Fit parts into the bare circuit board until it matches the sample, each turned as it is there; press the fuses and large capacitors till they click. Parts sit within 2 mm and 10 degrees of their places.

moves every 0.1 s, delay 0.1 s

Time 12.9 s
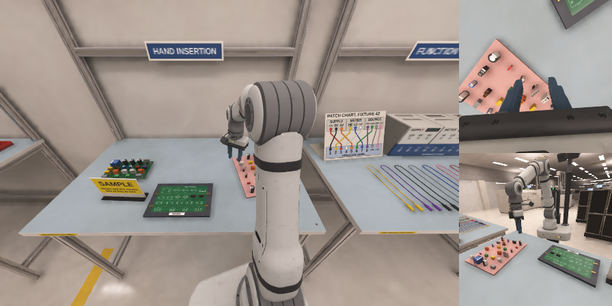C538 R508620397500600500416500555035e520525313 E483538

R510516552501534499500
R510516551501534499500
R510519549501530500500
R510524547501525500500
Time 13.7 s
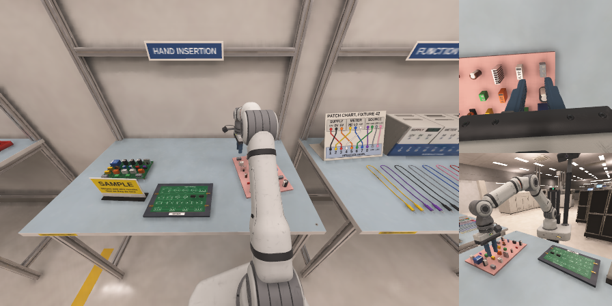C538 R516639436500600499479501598028e521553349 E483538

R500521503
R500513500
R500506499
hold
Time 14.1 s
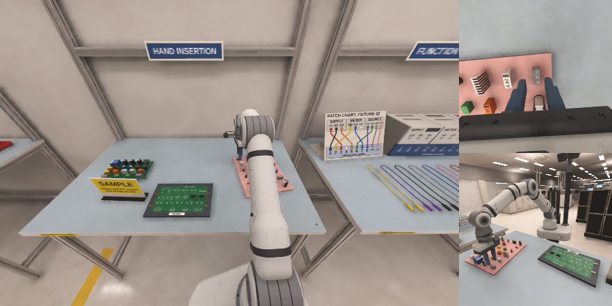C538 R517649439500600500480500598028e521558353 E483538

hold
hold
R499505502
R498511503
R498514502
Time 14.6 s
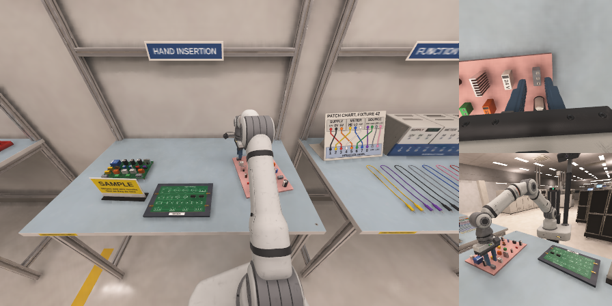C538 R516650439500600500480500598028e521558354 E483538

R499513500
R500510499
R501507500
R501503500
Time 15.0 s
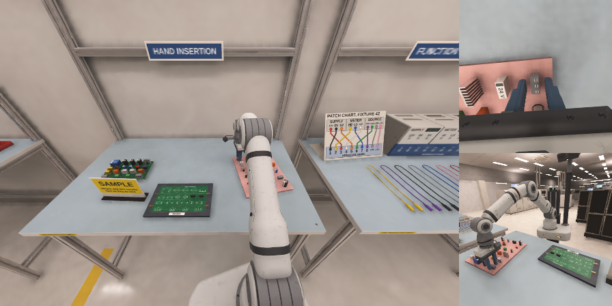C538 R516656439500600500480500598028e521561355 E483538

hold
R500500500500500500472
R500500500
hold
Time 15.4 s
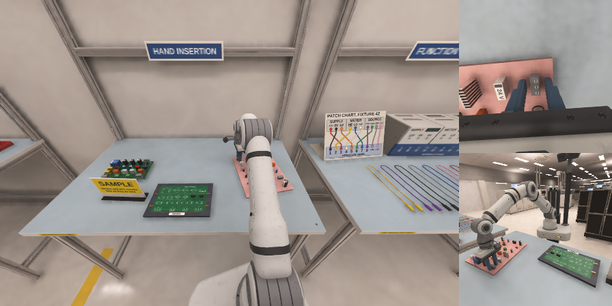C538 R516657440500600500480500598028e521561355 E483538

hold
hold
hold
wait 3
R500495500
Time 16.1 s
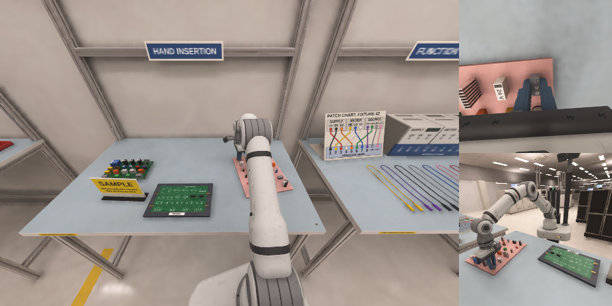C538 R516657440500600500480500598012e521561355 E483538

R500488499
R498475496
R495465490
R487465478
